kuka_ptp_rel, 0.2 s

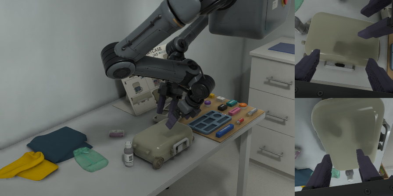R joints 56 29 -104 102 -40 -28 66, 332 -8 155, 7 37 -93, -98 18 0, 51. L joints 53 18 -123 117 -49 -85 -17, 237 51 173, 55 -10 -83, -17 -98 0, 94. Torso joints 614. Base. Camera -423 1209 877, 52 -75 -41, -83 -56 -4

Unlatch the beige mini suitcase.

R: PTP_REL {A1 -0.02, A2 0.09, A3 0.06, A4 0.00, A5 -0.02, A6 0.03, A7 -0.09}
L: PTP_REL {A1 0.08, A2 -0.11, A3 -0.12, A4 -0.11, A5 0.28, A6 0.08, A7 -0.14}
SET_torso({t1 -16.0})
